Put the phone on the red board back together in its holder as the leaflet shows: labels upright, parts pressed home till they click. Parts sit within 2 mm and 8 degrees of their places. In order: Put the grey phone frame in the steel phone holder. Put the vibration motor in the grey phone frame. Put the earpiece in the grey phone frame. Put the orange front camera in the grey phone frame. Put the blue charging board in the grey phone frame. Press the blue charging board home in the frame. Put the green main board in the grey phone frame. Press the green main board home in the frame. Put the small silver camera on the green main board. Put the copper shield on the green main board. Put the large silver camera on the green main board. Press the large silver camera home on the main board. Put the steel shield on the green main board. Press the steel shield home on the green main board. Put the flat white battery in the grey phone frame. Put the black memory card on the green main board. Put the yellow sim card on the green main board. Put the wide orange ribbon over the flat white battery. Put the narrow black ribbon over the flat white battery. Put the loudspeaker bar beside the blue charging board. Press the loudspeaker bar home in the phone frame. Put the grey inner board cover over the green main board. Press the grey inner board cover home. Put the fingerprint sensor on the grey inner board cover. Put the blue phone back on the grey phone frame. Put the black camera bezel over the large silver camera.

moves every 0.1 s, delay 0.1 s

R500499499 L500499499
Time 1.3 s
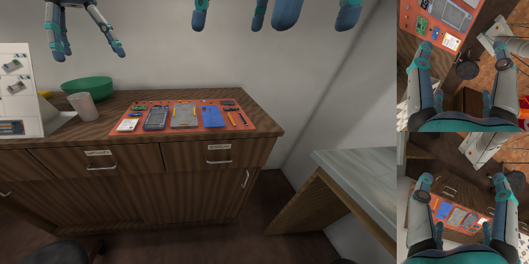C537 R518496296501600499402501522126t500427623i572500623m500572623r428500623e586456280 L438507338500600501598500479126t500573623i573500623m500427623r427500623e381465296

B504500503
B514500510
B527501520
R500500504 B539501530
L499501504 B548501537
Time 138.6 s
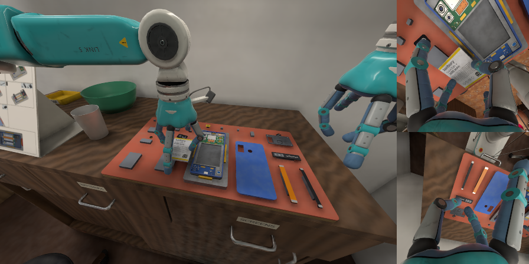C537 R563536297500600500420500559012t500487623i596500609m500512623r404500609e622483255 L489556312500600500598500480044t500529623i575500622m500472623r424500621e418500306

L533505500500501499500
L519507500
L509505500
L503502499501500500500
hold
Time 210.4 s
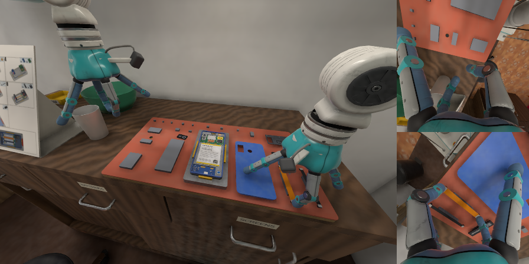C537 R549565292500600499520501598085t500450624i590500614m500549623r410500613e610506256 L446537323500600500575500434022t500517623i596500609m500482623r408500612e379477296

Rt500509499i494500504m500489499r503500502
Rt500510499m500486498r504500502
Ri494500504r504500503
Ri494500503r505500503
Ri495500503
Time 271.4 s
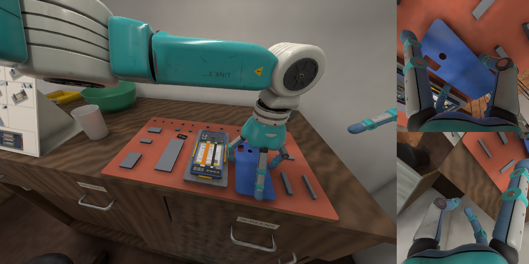C537 R589536291500600500520500598012t500487623i596500608m500512623r404500609e635485235 L532565306500600500598500479077t500546623i592500612m500455623r407500612e460503298

hold
Lt500492500m500508500
L500498500t500498500i504500497m500503500
Lt500494499i502500498m500509499r498500498
Li500500499r499500499
Lt500493499i498500501m500510499r501500500
Lt500493499i495500504m500511498
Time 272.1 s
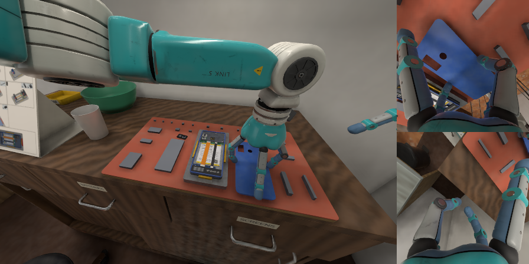C537 R589536291500600500520500598012t500487623i596500608m500512623r404500609e635485235 L532564306500600500598500479069t500542623i594500611m500459623r408500612e460503298

Lt500492499i497500503m500512498r501500500
Lt500491499i496500503m500513498
Lt500490498i494500504m500514497r499500499
L500499499t500489498m500516497r499500499
L500497499i494500504m500517496r499500499
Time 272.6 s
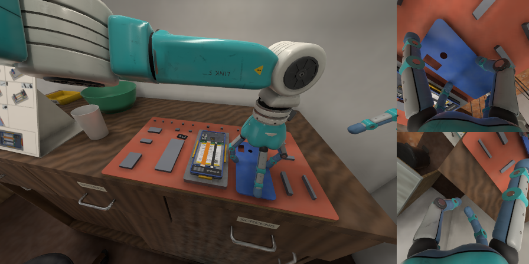C537 R589536291500600500520500598012t500487623i596500608m500512623r404500609e635485235 L532564306500600501598500479063t500538623i588500615m500462623r413500616e460502298

L499493500t500487497i494500503m500519495r499500499
L498488500
L492485502t500485496i495500503m500521494r498500499
L484484506
L472485511i496500502r498500499
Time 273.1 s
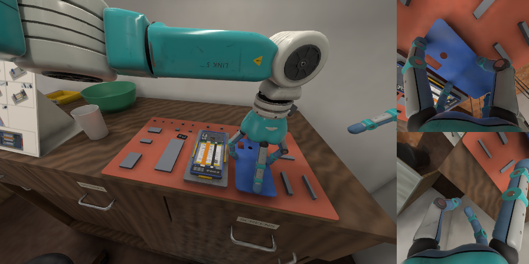C537 R589537291500600500520500598012t500487623i596500608m500512623r404500609e635485235 L530560307500600501598500479063t500538623i580500619m500462623r417500619e458501300

L460488515
L455492517500499500500
L458498515
L469503511
L483507506
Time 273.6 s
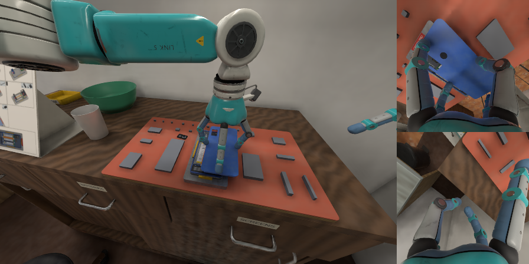C537 R589536291500600500520500598012t500487623i596500608m500512623r404500609e635485235 L511556315501600501598500480063t500538623i576500622m500462623r415500618e439499306

L492507502
R500499499
hold
L500499499
hold
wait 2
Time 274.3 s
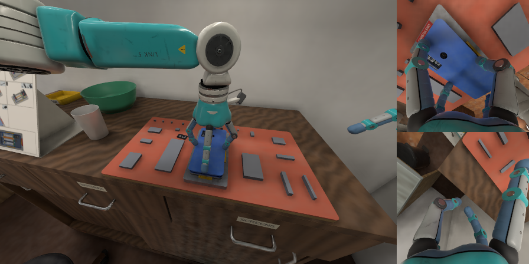C537 R589537291500600500520500598012t500487623i596500608m500512623r404500609e635485235 L506559316500600501598500480063t500538623i576500622m500462623r415500618e434500307

hold
L500499499
L501501499500499501500
L501502500
L500502500
L500502499
L500503499
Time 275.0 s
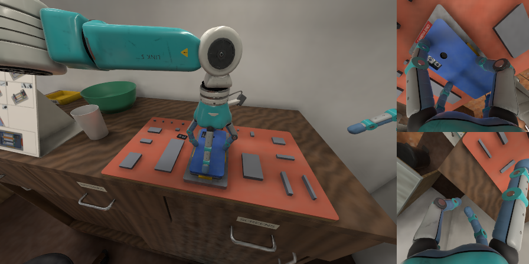C537 R589537291500600500520500598012t500487623i596500608m500512623r404500609e635485235 L506560317499600501598501481063t500538623i576500622m500462623r415500618e435501306

L500504499
L500505499
L500509499
L499512499
L499512499
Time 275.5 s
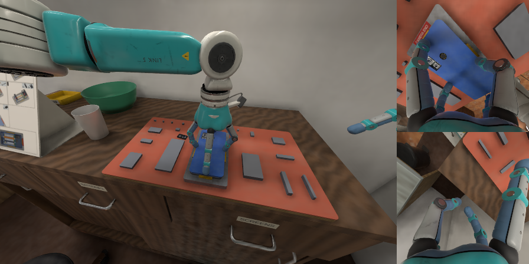C537 R589537291500600500520500598012t500487623i596500608m500512623r404500609e635485235 L506561317500600501598501481063t500537622i576500622m500461623r415500618e435501306

Le499510495
hold
hold
hold
L498505499t500489498i501500499m500521496r499500499
L498500499t500496500i509500495m500512499r496500497
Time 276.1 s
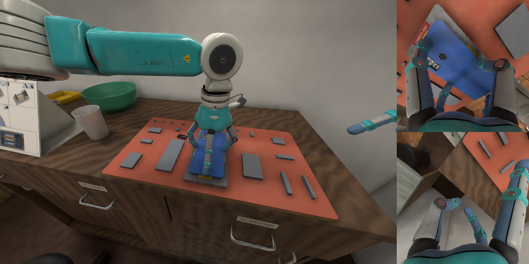C537 R589537291500600500520500598012t500487623i596500608m500512623r404500609e635486235 L506561317499600501598501481063t500537622i576500622m500460622r415500618e436503306

L499499499t500503501i516500491m500500501r492500494
L499499499t500505501m500496501
L500498499t500506501i511500492m500495501r493500495
L500496499t500506500i506500495m500494500r495500496
L500492499t500505500m500497500
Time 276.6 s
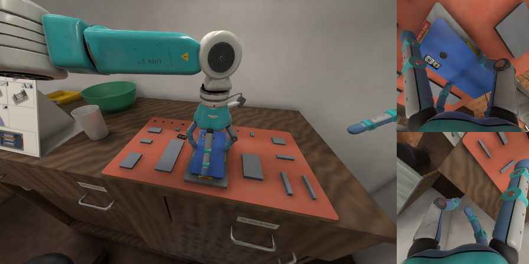C537 R589537291500600500520500598012t500487623i596500608m500512623r404500609e635485235 L506561317499600500598501481070t500542623i593500612m500458623r407500611e435502306

L500488500t500502500m500499500r497500497
L500486500t500499500i503500497
L500488499i502500498m500501500r499500499
L499492499i502500498
Li503500497
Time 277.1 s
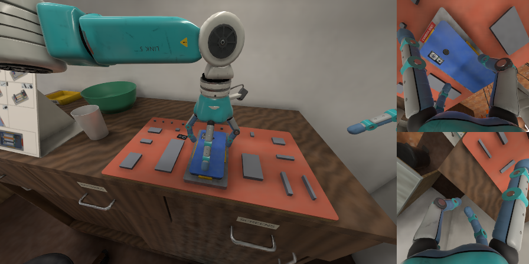C537 R589537291500600500520500598012t500487623i596500608m500512623r404500609e635485235 L506556317499600500598501481074t500544623i594500610m500456623r404500608e435500307

hold
L500499499
Li502500498
hold
Lt500496500m500504500
L498496501t500488500m500512500
L495493504500501500500t500488500m500512500
L490494508500503500500t500488500m500512500
L486497512500504499500t500488500m500513500
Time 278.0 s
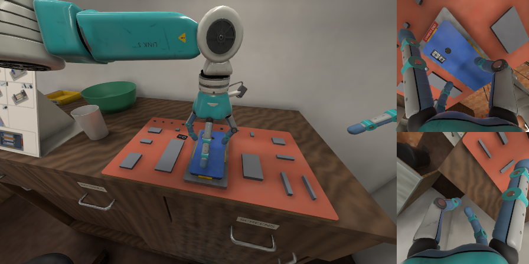C537 R589537291500600500520500598012t500487623i596500608m500512623r404500609e635485235 L505554317499600500598501480056t500534623i594500611m500465623r404500608e434499307

L482499516500505499500t500496499i502500498m500505499
L478500519500505500500t500492497i500500499m500511496r503500503
L476501521500506500500t500499500i502500498m500502500r501500500
L476503522500506500500t500495499i502500498m500506498r501500501
L477504520500506500500t500493498i501500499m500510497r503500502
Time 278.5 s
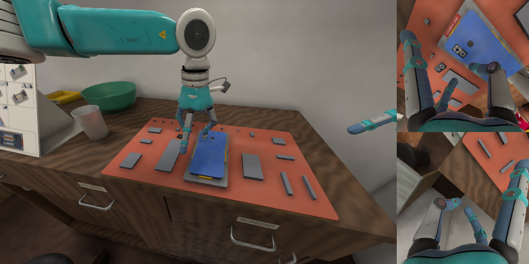C537 R589537291500600500520500598012t500487623i596500608m500512623r404500609e635485235 L495554327500600500596500471031t500522622i592500612m500478621r405500609e425497308

L480504517500505500500t500501500i504500496m500500501r498500498
L484504513500504500500t500498499i503500497m500504499r498500498
L488504509500503500500t500503502i505500496m500495503r496500496
L493505506t500502502r498500498
L497505503
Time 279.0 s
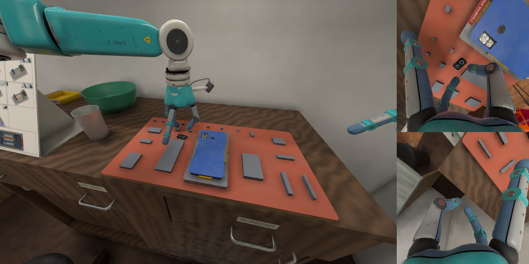C537 R589537291500600500520500598012t500487623i596500608m500512623r404500609e635485235 L485557336500600500593500463024t500520621i592500612m500482621r408500612e419496308

L499503500
Lr498500498
hold
hold
Lr496500497
hold
